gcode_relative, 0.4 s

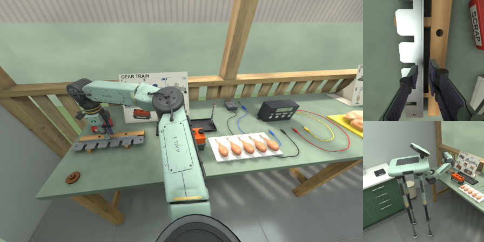R 536 518 867, 0 0 -100, 90 44 0, 21. Base. Head 18 40. Camera 237 26 1319, 73 23 -64, 30 -95 0

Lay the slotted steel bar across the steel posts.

G91 G1 X0.1 Y-0.7 Z-16.5
